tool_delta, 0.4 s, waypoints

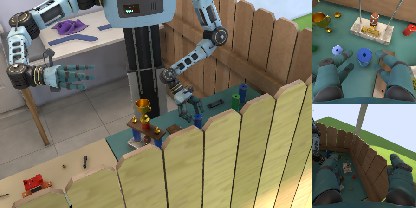R -270 538 843, 100 7 -2, 0 -35 -94, 112, tips 19 -66 131, 19 66 131, -19 66 131, -19 -66 131. L 109 935 1078, 53 71 -47, -67 0 -74, 49, tips 19 33 131, 19 -32 131, -19 -32 131, -19 32 131. Base. Camera 1035, -5 62 78, 100 8 0

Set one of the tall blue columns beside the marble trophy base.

R500500500 L482500518500500500501t500500500i500499500m500499500r500501500 B500500500
